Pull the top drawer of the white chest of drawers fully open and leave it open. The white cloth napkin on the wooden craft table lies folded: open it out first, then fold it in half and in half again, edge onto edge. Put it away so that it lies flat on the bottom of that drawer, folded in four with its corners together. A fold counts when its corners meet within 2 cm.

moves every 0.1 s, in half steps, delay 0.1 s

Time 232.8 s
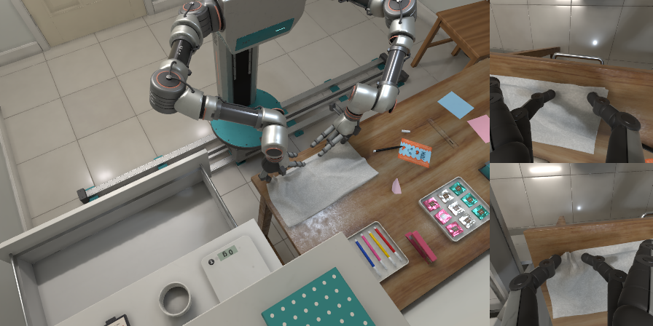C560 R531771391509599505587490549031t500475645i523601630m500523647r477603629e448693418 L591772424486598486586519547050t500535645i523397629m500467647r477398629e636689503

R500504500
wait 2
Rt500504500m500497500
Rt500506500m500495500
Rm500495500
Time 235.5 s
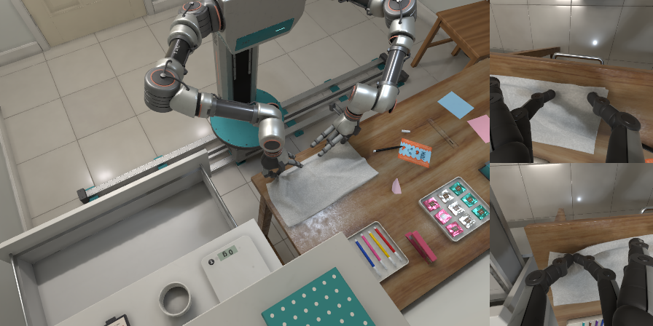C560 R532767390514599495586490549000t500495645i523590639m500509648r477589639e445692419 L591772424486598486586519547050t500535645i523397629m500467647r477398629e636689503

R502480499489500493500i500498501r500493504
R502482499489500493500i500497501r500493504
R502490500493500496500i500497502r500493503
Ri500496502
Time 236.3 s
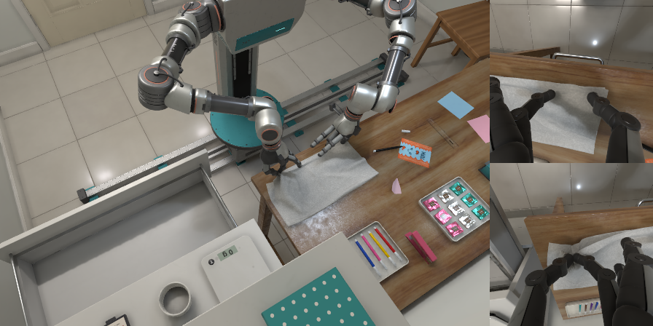C560 R533763390519597487586490550000t500495645i523582644m500509648r477578645e440691420 L591772424486598486586519547050t500534645i523397629m500467647r477398629e636689503

R502494499491500496500
R505488495484500490500
R507486496480500489500i500499500
R507486496480500489500e482496506
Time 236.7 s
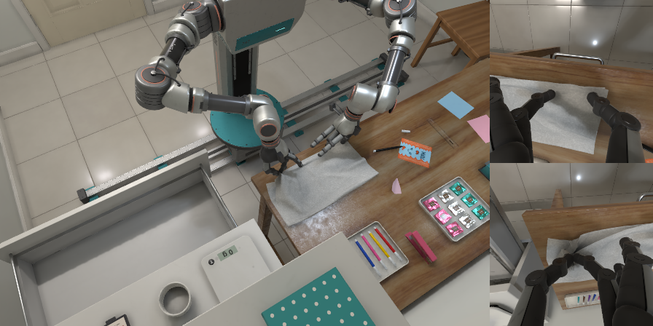C560 R533761389523595479585490551000t500495645i523580645m500509648r477578645e438691421 L591772424486598486586519547050t500534645i523397629m500467647r477398629e636689503

R507486496480500489500i500499500e480502505
R507486496480500489500i500498500e478508505
R507486496480498489500
R507486496482498489500
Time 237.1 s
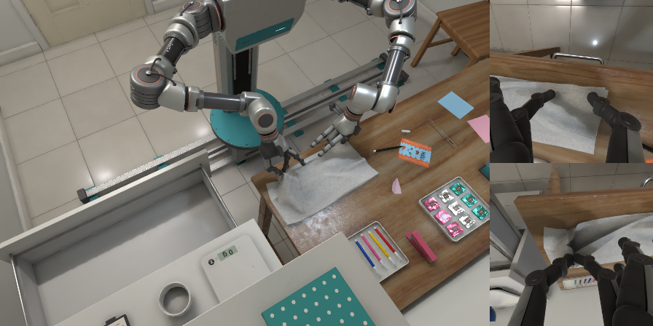C560 R535758388531588465585491553000t500495645i523578645m500509648r477578645e434692422 L591772424486598486586519547050t500535645i523397629m500467647r477398629e636689503

R505492497489500493500 Lt500501501
hold
hold
hold
R496504499505500503500
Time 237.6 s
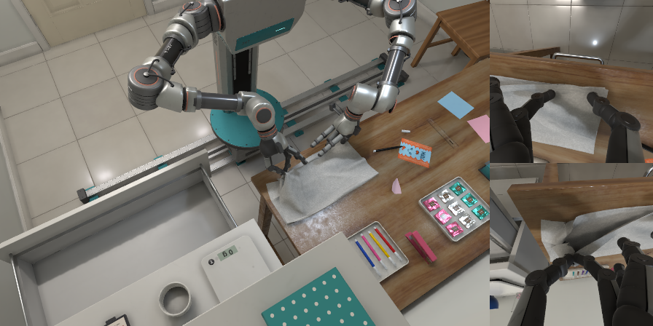C560 R536756387534585459584492553000t500495645i523577645m500509648r477578645e432693422 L591772424486598486586519547050t500534645i523397629m500467647r477398629e636689503

R494508501515500508500
R494510501520500511500
R492510498524500512500 Lt500502500
R492510498524500512500
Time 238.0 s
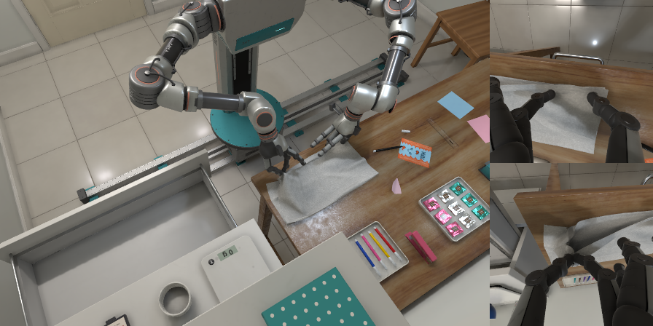C560 R535758388530589467585491553000t500495645i523577645m500509648r477578645e434691422 L591772424486598486586519547050t500534645i523397629m500467647r477398629e636689503

R492510500521500514500
R492510500519500513500
R494508501517500508500
R498506500513500507500
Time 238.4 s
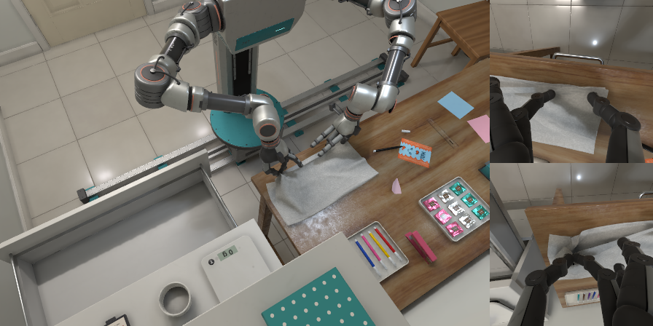C560 R533760388521596482585491551000t500495645i523577645m500509648r477578645e439689421 L591772424486598486586519547050t500535645i523397629m500467647r477398629e636689503

R496506499511500507500
R498504500
hold
hold
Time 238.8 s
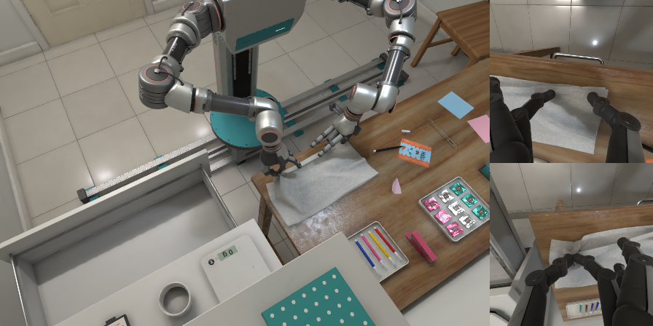C560 R532761388518598490586490551000t500495645i523577645m500509648r477578645e441689420 L591772424486598486586519547050t500535645i523397629m500467647r477398629e636689503

hold
R500498500499494498500e493496502
R500496500495488495500e489496503
R500494500492482492500 Lt500502501
R500494498490476489500
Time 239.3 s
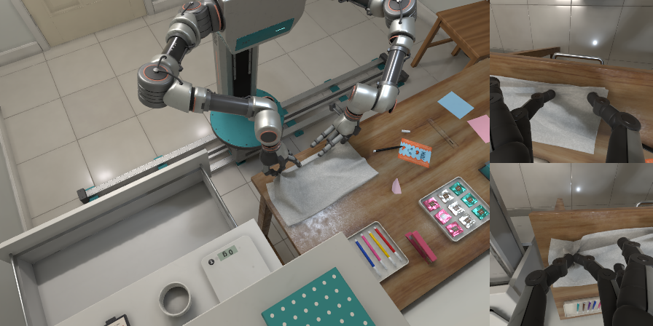C560 R532761388520597489583490555000t500495645i523577645m500509648r477578645e440689421 L591772424486598486586519547050t500535645i523397629m500467647r477398629e636689503

R500494498490474489500
R502494500490474489500
R502494500490476489500
R500494498490474489500
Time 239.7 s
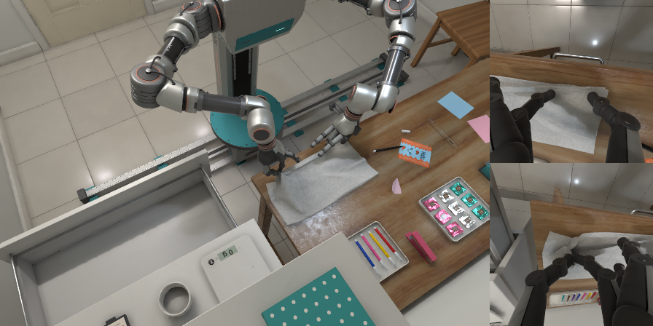C560 R532759388530595486571488570000t500495645i523577645m500509648r477578645e434691422 L591772424486598486586519547050t500535645i523397629m500467647r477398629e636689503

R500494498490474489500
R500492498490476489500
R502494500490478489500
R502496500492480490500
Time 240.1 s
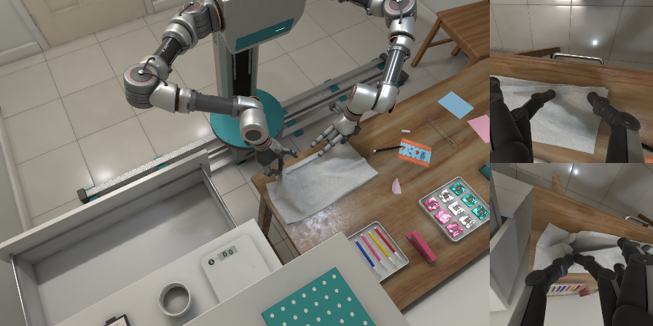C560 R533757388540591486555489583000t500496645i523577645m500509648r477578645e429693423 L591772424486598486586519547050t500535645i523397629m500467647r477398629e636689503

R500496498494482492500e484500506
R500496498495486495500 Lt500501500
R500498498495490495500
R500498500497492495500
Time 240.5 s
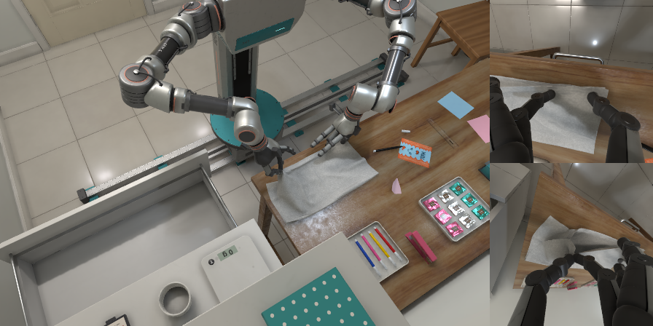C560 R533756388547587487543491590000t500496645i523577645m500509648r477578645e426693424 L591772424486598486586519547050t500535645i523397629m500467647r477398629e636689503

R500500500499494498500
hold
hold
hold
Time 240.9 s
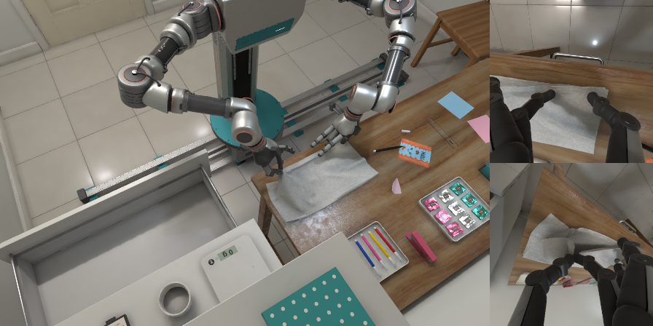C560 R533756388549586487539491592000t500496645i523577645m500509648r477578645e425694425 L591772424486598486586519547050t500534645i523397629m500467647r477398629e636689503

hold
R500502500503502505500 Lt500502500
R500506500504506507500
R500508498506506508500
R500508498506506510500
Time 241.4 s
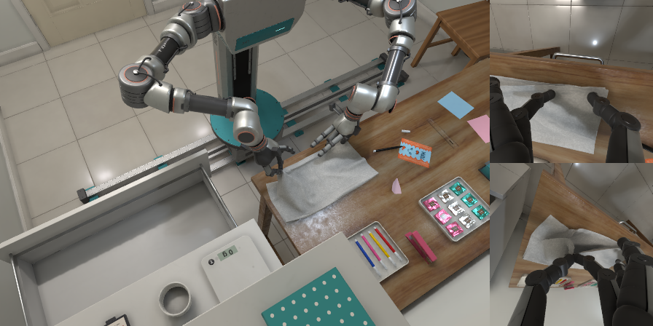C560 R533756388547588488541491591000t500496645i523577645m500509648r477578645e426694424 L591772424486598486586519547050t500535645i523397629m500467647r477398629e636689503

R500506500506506510500
R500506500506506510500
R499506498506506510500
R500508500506506510500 Lt500501501
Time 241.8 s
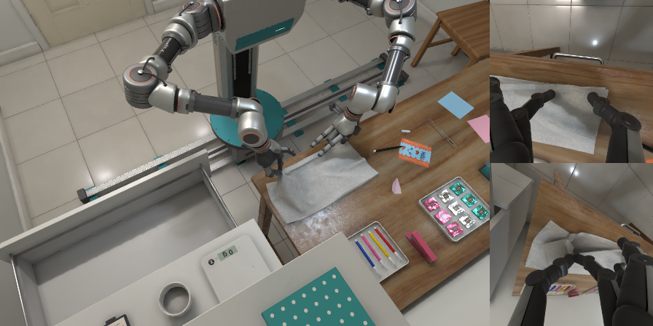C560 R533758388540591490545490589000t500496645i523577645m500509648r477578645e430692423 L591772424486598486586519547050t500535645i523397629m500467647r477398629e636689503

R500508500506506510500
R500506498506506510500
R500508498506508510500
R500508500506508510500
